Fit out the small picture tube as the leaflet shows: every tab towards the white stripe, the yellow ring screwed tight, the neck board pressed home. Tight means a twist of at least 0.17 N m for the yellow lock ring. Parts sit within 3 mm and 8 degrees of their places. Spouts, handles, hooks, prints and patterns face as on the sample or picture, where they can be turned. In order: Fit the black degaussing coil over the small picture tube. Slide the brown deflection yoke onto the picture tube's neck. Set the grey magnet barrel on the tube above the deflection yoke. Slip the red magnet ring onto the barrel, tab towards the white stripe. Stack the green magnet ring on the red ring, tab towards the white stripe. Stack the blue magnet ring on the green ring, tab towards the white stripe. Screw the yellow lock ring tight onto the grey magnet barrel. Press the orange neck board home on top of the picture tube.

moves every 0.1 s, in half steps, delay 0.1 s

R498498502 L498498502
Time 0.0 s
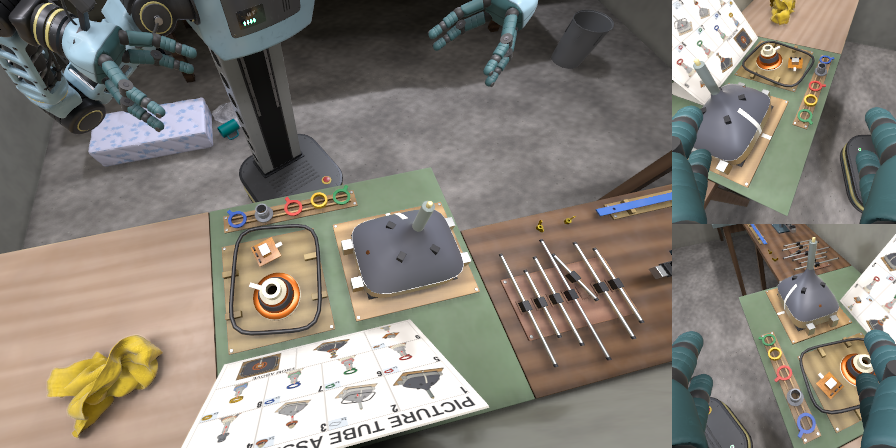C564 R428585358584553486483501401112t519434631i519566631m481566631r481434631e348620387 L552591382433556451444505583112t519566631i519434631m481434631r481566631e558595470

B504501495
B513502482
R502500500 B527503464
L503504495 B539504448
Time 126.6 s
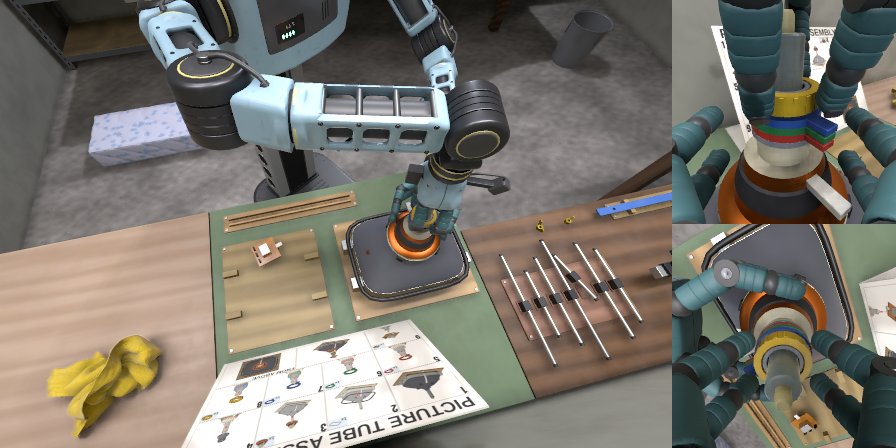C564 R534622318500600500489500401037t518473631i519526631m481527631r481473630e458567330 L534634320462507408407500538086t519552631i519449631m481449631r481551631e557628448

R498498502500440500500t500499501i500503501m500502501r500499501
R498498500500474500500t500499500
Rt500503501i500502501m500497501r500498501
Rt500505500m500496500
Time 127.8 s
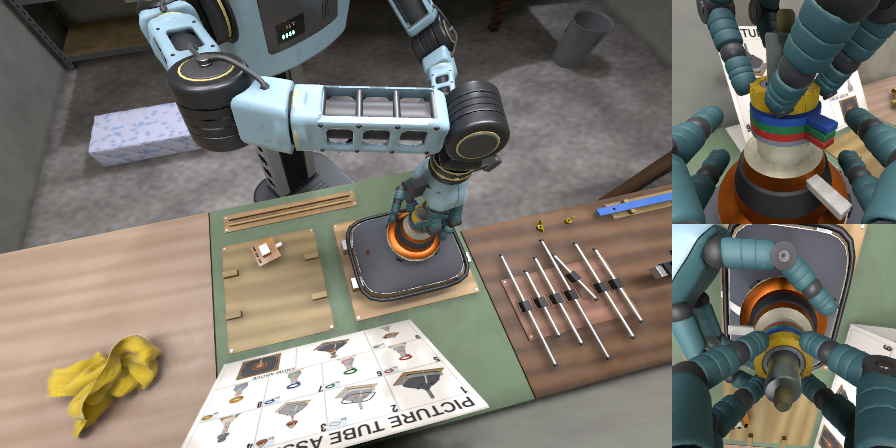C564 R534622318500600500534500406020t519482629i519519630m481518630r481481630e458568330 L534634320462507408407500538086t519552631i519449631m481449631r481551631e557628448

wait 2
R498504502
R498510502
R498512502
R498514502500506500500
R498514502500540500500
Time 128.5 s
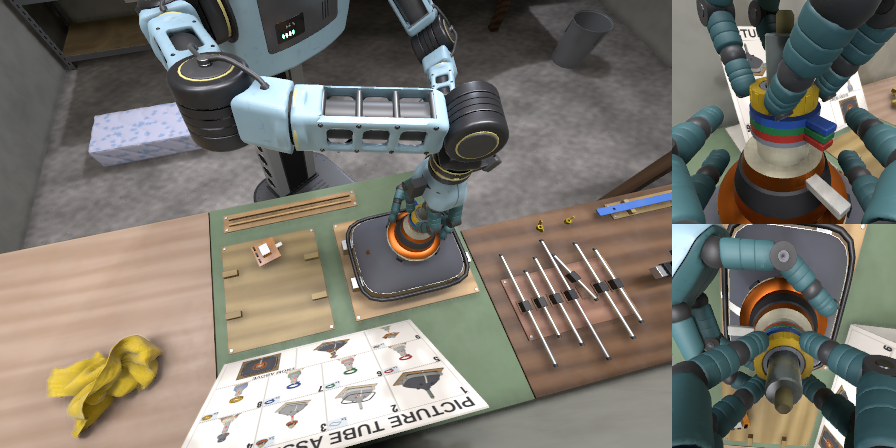C564 R534623318500600500534500406020t519482629i519518630m481518630r481481630e458568330 L534634320462507408407500538086t519552631i519449631m481449631r481551631e557628448

R498514502502580500500
R498514502502614500500
R498514500502630500500
R498514500500636500500
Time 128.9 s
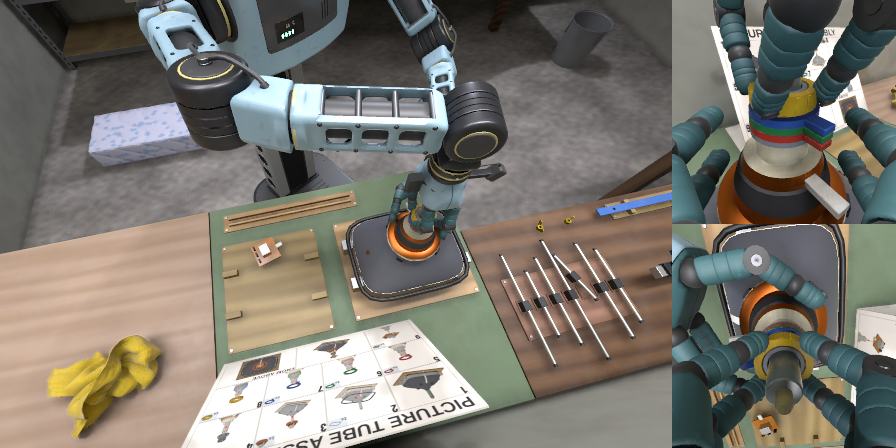C564 R534623318501600500495500400020t519482629i519518630m481518630r481481630e458568330 L534634320462507408407500538086t519552631i519449631m481449631r481551631e557628448

R498514502500638500500
R498514502500638500500e505492503
R498514502500638500500
R498514502500638500500
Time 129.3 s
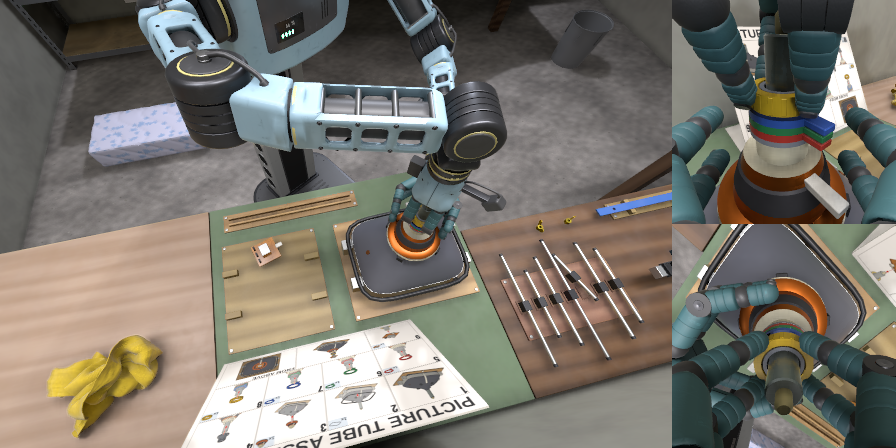C564 R534623318501600500436500423020t519482629i519518630m481518630r481481630e458567330 L534634320462507408407500538086t519552631i519449631m481449631r481551631e557628448

R498514502500632500500
R498512500502598500500
R498512500502558500500
hold
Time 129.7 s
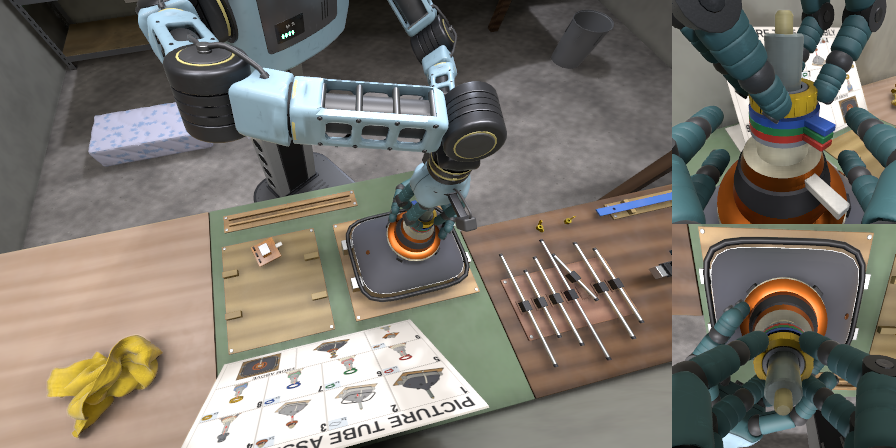C564 R534623318501600499402500481020t519482629i519518630m481518630r481481630e458565330 L534634320462507408407500538086t519552631i519449631m481449631r481551631e557628447

R498512500500510502500
hold
hold
hold
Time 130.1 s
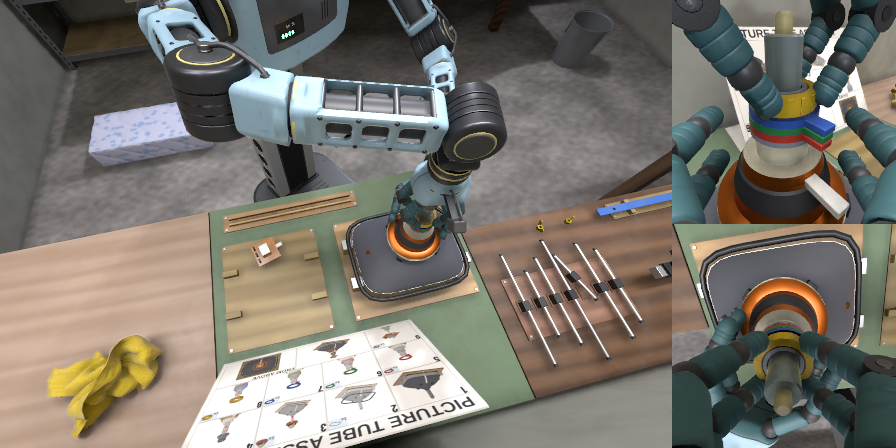C564 R534623318500600500400500492020t519482629i519518630m481518630r481481630e458565331 L534634320462507408407500538086t519552631i519449631m481449631r481551631e557628448

L498498500506500513500t500493500i500505500m500506500r500494500
L496498503512500527500t500487500i500511500m500512500r500488500
L494498503515498538500t500488500i500511500m500512500r500488500
L492498503516498540500t500488500i500511500m500512500r500488500
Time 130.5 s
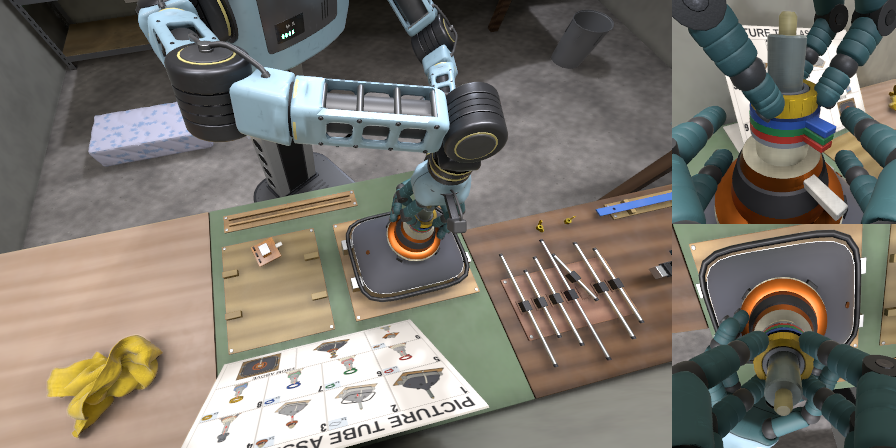C564 R534623318500600500400500492020t519482629i519518630m481518630r481481630e458565331 L534634320462507408408494538077t519545631i519452631m481453631r481547631e558627447

L492500503512498531500t500495500i500510500m500499500r500495500
Lt500495500i500505500m500501500r500495500
Lt500501500i500512500m500501500r500488500
Lt500501500i500512500m500501501r500488500
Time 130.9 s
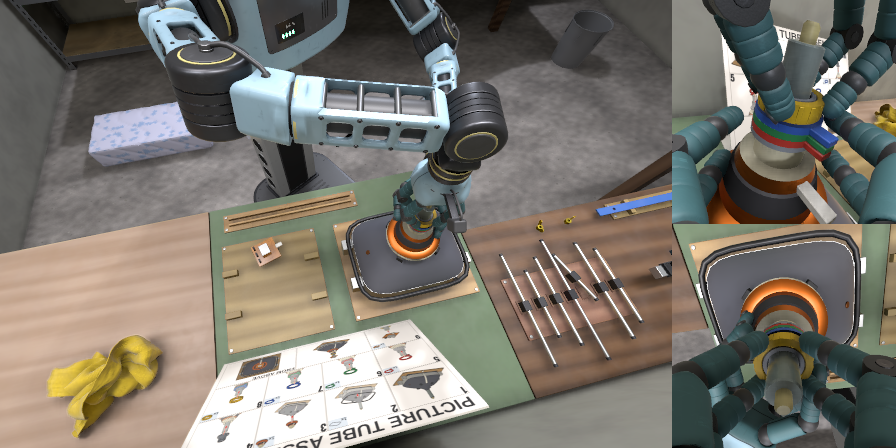C564 R534623318500600500400500492020t519482629i519518630m481518630r481481630e458565331 L534633321462507408409477536056t518536631i519464631m481450631r481537631e559626448

Lt500499500i500504500m500503501r500496500
Lt500491499i500507498m500516501r500494498
Lt500481496i500522493m500533498r500479493
Lt500473492i500536484m500549491r500464485
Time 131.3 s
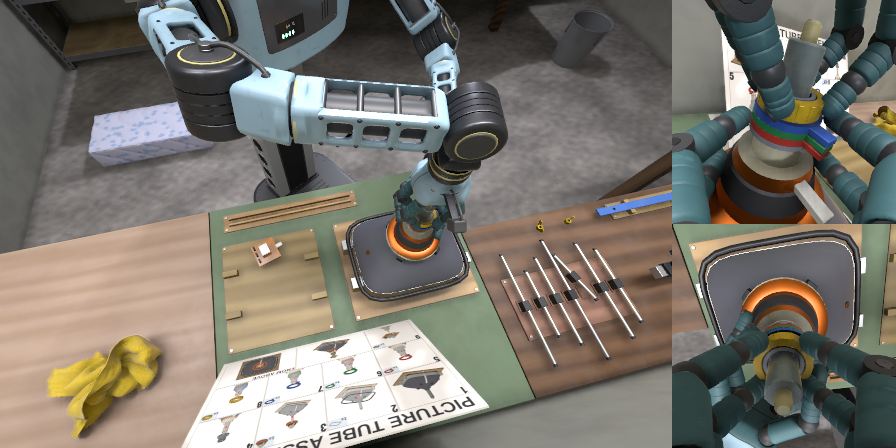C564 R534623318500600500400500492020t519482629i519518630m481518630r481481630e458565331 L534633321462507408410475535049t518535631i519470632m481448631r481530631e559626448

Lt500474492i500538483m500550490r500462484
Rm500473487r500527487 Lr500462484
R498514500 Lt501478493i500537483m500549489r500462483
hold
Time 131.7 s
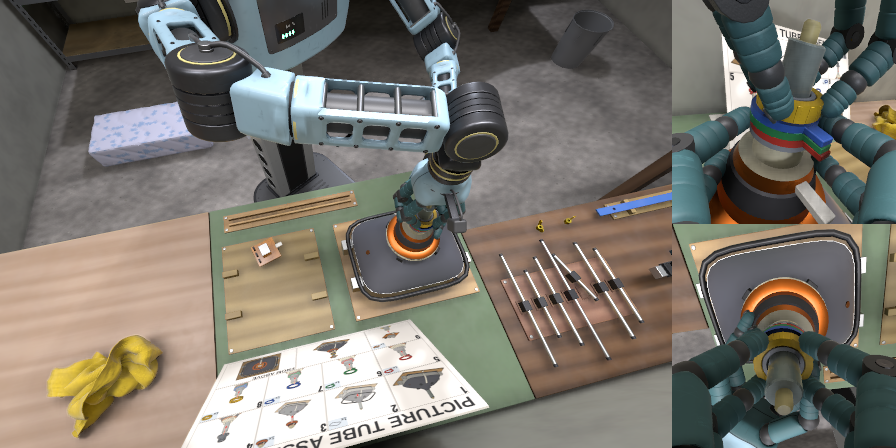C564 R534623319500600500400500492020t519482629i519518630m481517629r481481630e458565331 L534633321462507408409476535040t518528630i519472631m481451631r481529631e559626448

hold
R498514500500528500500
R498514500500558500500
R498514500500582500500
R498514500500590500500
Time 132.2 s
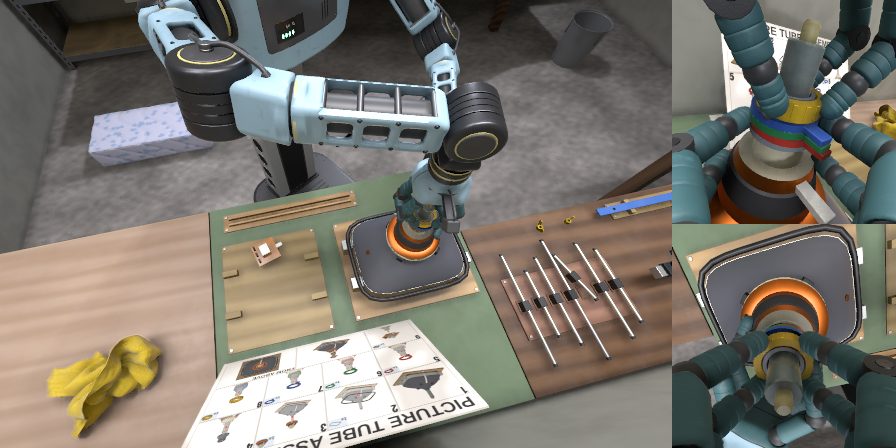C564 R534623318500600500400500508020t519482629i519518630m481518629r481481630e458565331 L534633321462507408410477536040t518528629i519472631m481451631r481529631e559626448

R498512500500580500500
R498512500500566500500
R498512500500554500500
R498512500500548500500
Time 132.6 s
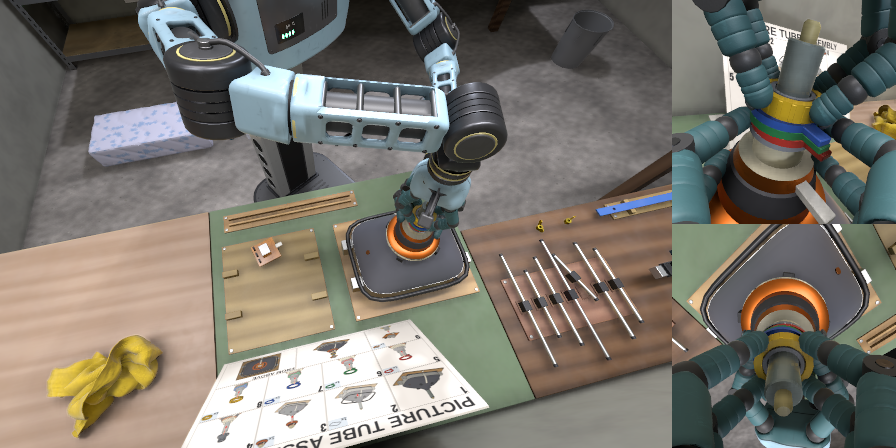C564 R534623318500600500412500547020t519482629i519518630m481518630r481481630e458565331 L534633321462507408410476536040t518528629i519472631m481451631r481529631e559627448

R498512500500546500500
R498512500500542502500
R498512500500536502500
R498512500500528500500
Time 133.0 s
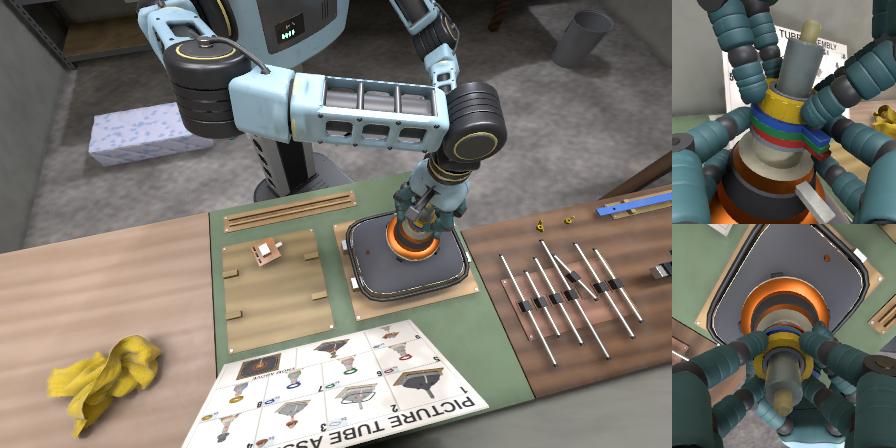C564 R534623319500600500425500566020t519482629i519518629m481518630r481481630e458564331 L534633321462506408410476536040t518528629i519472631m481451631r481529631e559627448

R498512500500522500500
R498512500500518500500
R498512502500516500500
R498512502500516500500
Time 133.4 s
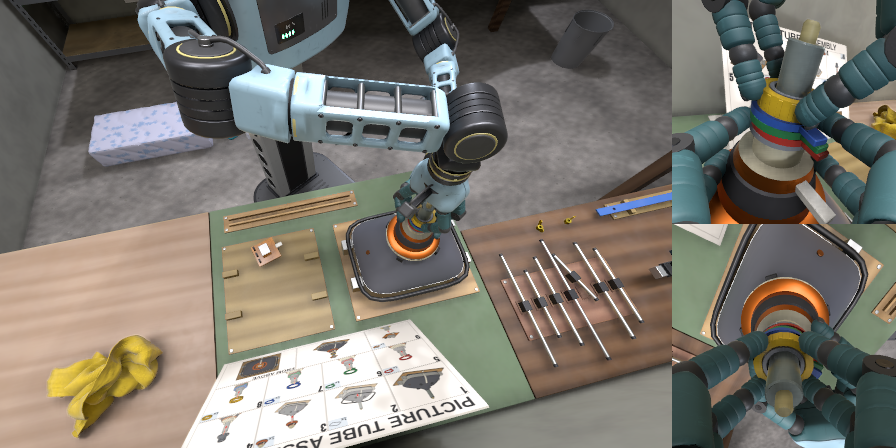C564 R534623318500600500433500575020t519482629i519518629m481518630r481481630e458564331 L534633321462506408410476536040t518528629i519472631m481451631r481529631e558627448

hold
hold
hold
hold
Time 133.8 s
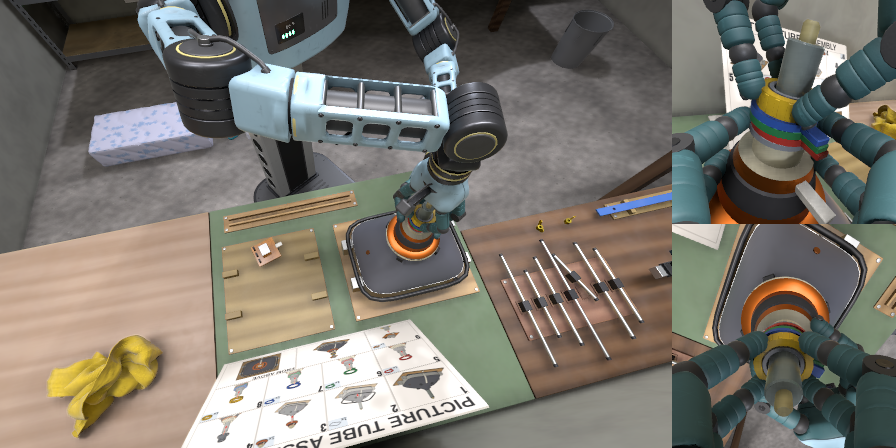C564 R534623318500600500437500577020t519482629i519518629m481518630r481481630e458564331 L534633321462506408410476536040t518528629i519472631m481451631r481529631e558627448

hold
R498512500500496500500
R498512500500490500500 Lt500484496i500530489m500538495r500470489
R498512500500486502500 Lt500495499i500511498m500513501r500489498
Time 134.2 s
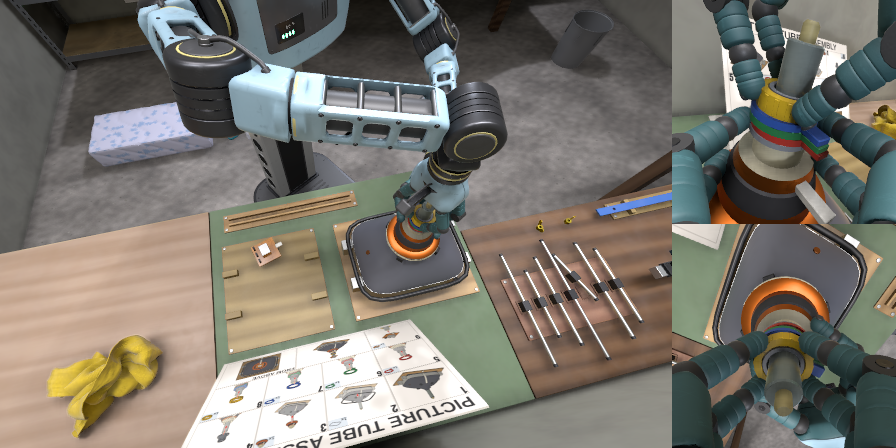C564 R534623318500600500436500577020t519482629i519518629m481518630r481481630e458564331 L534633321462506408410476536040t518528629i519472631m481451631r481529631e558627448

R498512500500484502500 Lt500501500i500499500m500499500r500501500
Lt500503500i500497500m500497500r500503500
R498510502500492500500 L498504500502500500500t500505500i500496500m500496500r500505500
L500504500496500488500t500521501i500479500m500485500r500522500
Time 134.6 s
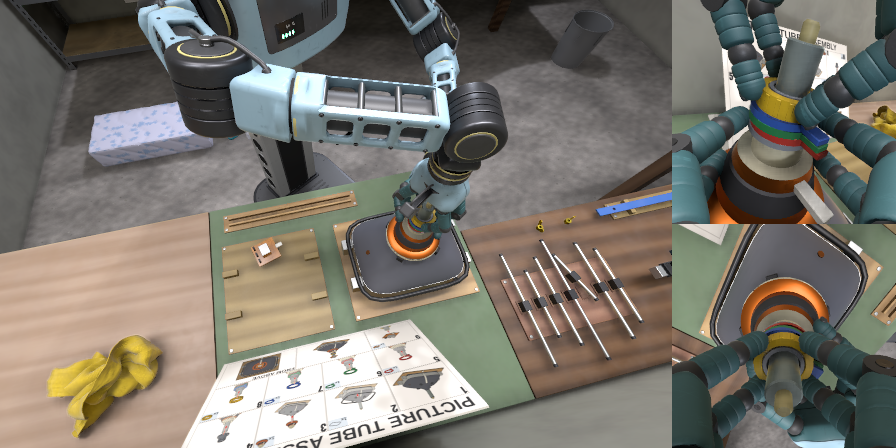C564 R534623318500600500431500572020t519482629i519518629m481518630r481481630e458564331 L533633321462507408410475536046t518530629i519468631m481447631r481531631e559627448

R498508502 L502502498491502475500t500521501i500475498m500483499
R498502502 L506500497485502464500t500515501i500481499m500488499r500516500
R498496502t500514495i500480491m500479491r500521491 L506500497484504460500i500493500m500501500
Rt500505499i500493498m500492498r500507498 L506500499488502469500i500500501m500508501
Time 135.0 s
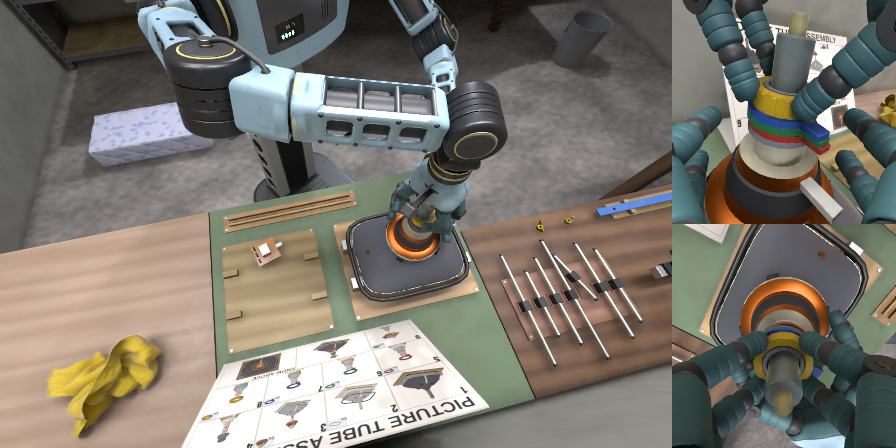C564 R534623318500600500430500571020t519482629i519518629m481518630r481481630e458564331 L534634320462507408408489537088t518551631i519447630m481431630r481550631e558627448

R498496502t500499500i500501500m500501500r500499500 Lm500511501
Rt500497500i500503500m500503500r500497500 Li500502500m500510500
Rt500495500i500504500m500504500r500496500 Lm500510500
Rt499493500i500506500m500507500r500494500
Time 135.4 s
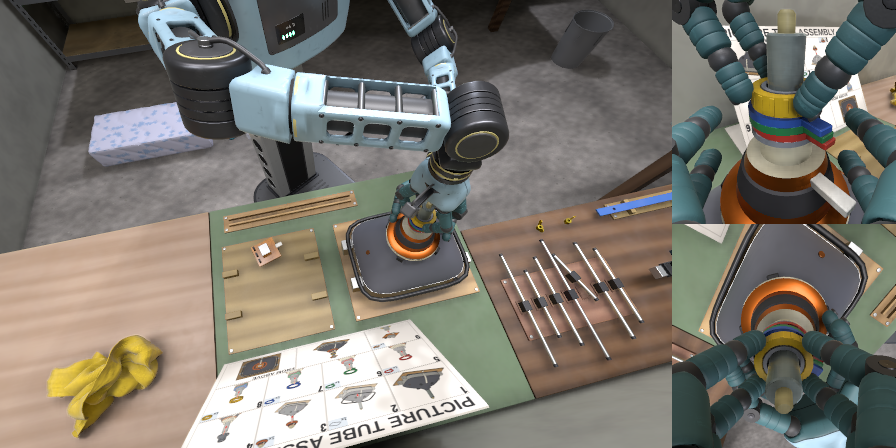C564 R534623318500600500430500571026t520479630i519521630m481521630r481478630e458564331 L534634320462507408408500538087t518551631i519448631m481443631r481551631e557628448

Rt499493501i500507501m500508501r500493501
Rt499496501m500506501r500496501
Ri500503501m500503501
hold
hold
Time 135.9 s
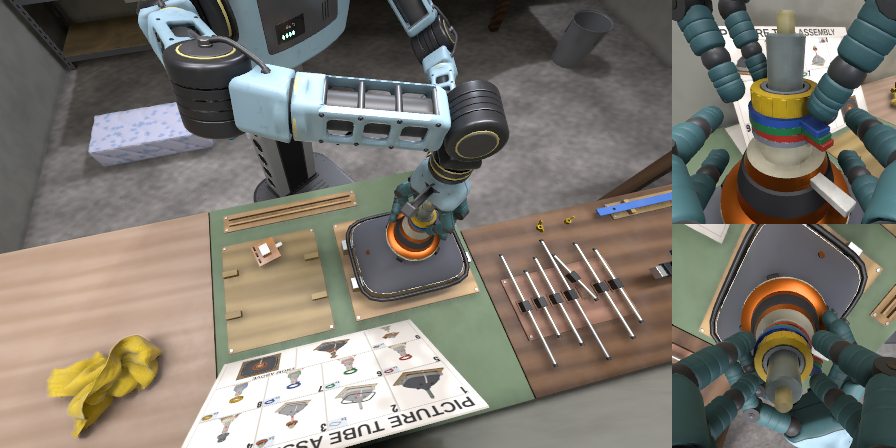C564 R534622318500600500430500571040t519472631i519528631m481529631r481472631e458564331 L534634320462507408408500538086t518551631i519449631m481448631r481551631e557628448

R498484500 L502498516
R498468502 L507496533
R498438502 L513494565
R495418509 L521490592e534492586
R480408531497502505500 L527476613
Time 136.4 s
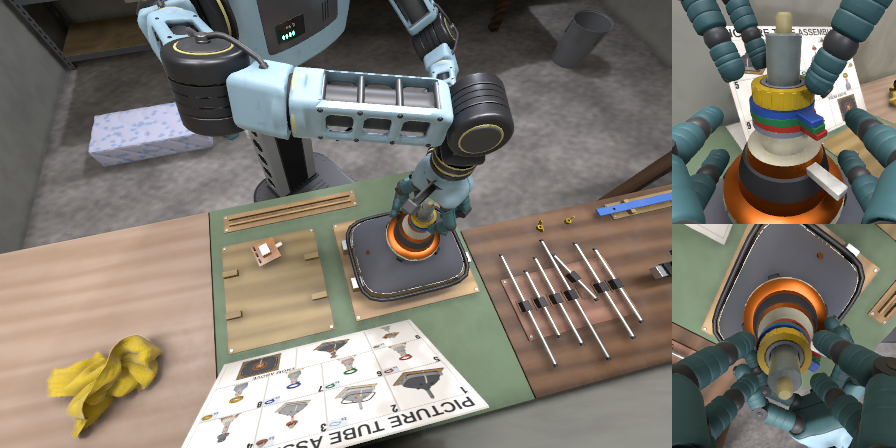C564 R534619318500600500430500571040t518472631i519528631m481529631r481472631e458562331 L535634324462507408408500538086t518551631i519449631m481448631r481551631e559628452

R459414554491504511500e479444511 L534460618
R431444572486508518500 L536434602
R407478571483510523500i500498500m500498500r500501500 L535416576
R388516552481510527500i500499500m500499500 L529418551
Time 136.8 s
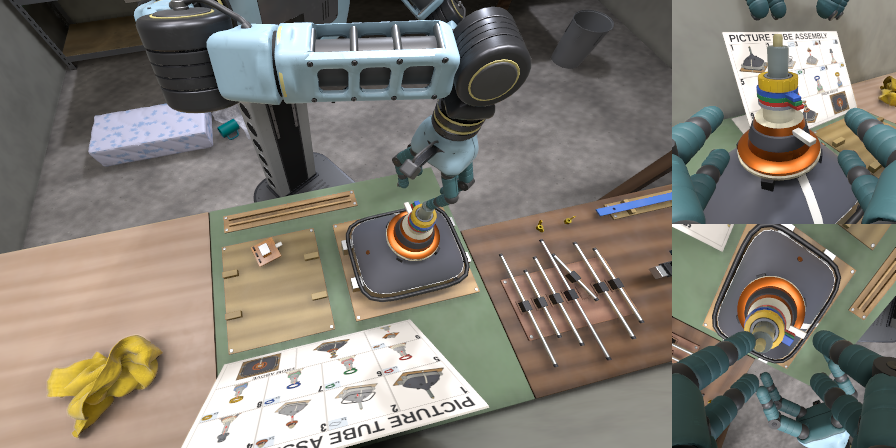C564 R529606324496600496431500572040t518472631i519528631m481529631r481472631e455554333 L541629341463507408407500538086t518551631i519449631m481449631r481551631e566624468

R378544525481510527500 L522434531
R375564501483510526500 L515460518
R377572486483510526500
R378576478483510524500
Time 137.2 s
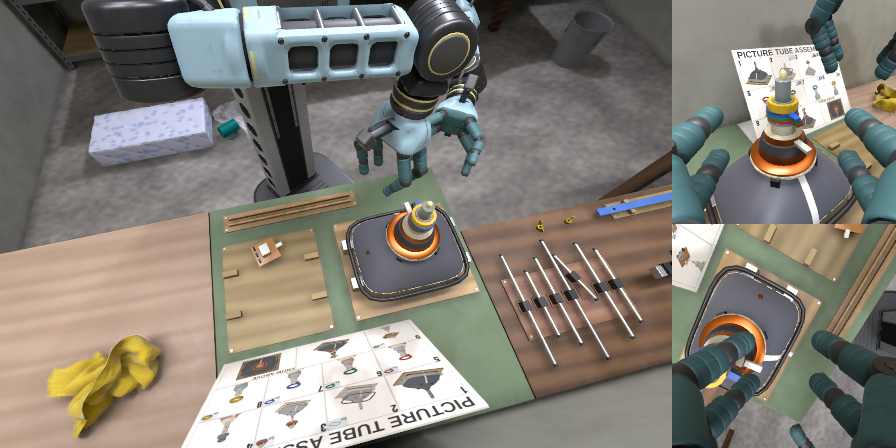C564 R512610330483598487435499576039t518472631i519527631m481528631r481473631e445551330 L545619347462507408407500538086t518551631i519449631m481449631r481551631e571616475

R378578476483510524500 L498496502
R378578476483510524500e447516483
R378580476483510524500
R380580478483510524500
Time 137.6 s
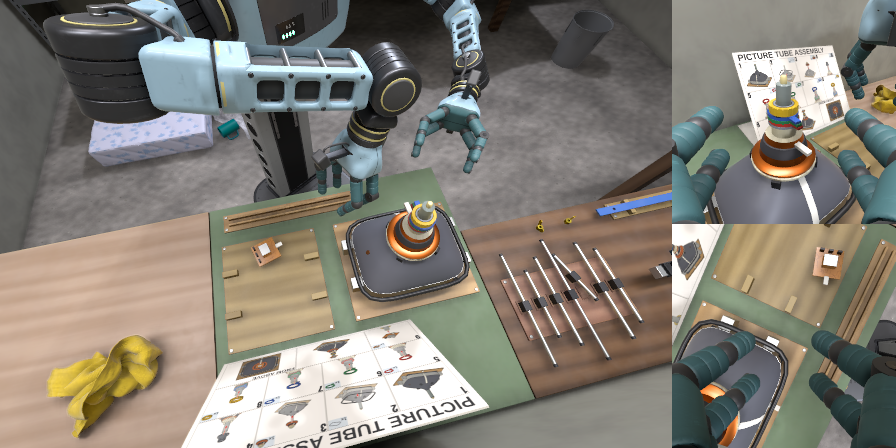C564 R493621326470593479440498580039t518472631i519527631m481528631r481473631e435554327 L546617348462507408408500538086t518551631i519449631m481449631r481551631e571616475

R380582480483510524500
R382584482483510524500
R383586486483510524500
R385588487483508524500
